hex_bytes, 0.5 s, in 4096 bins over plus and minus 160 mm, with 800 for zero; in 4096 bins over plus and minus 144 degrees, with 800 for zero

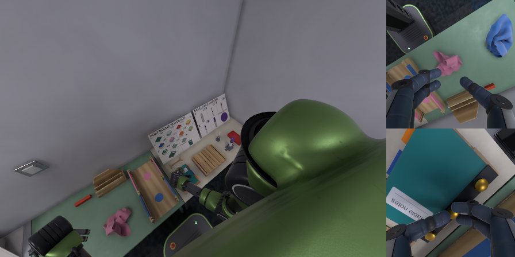R -96 1012 331, -1 100 -1, -10 -1 -99, 4, tips 0 -9 125, 12 10 130, -12 15 132. L -498 730 -1, 0 100 0, -100 0 -7, 32, tips 0 25 145, 12 -24 147, -12 -24 147. Base. Head -39 50. Camera 1815, 0 77 64, 100 0 0

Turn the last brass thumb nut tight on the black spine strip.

8018047FB805803912FFF8008327DB8007E87F08007EB7FE8047FC7FD800800800BFA800800800800800800800800800800800800800800
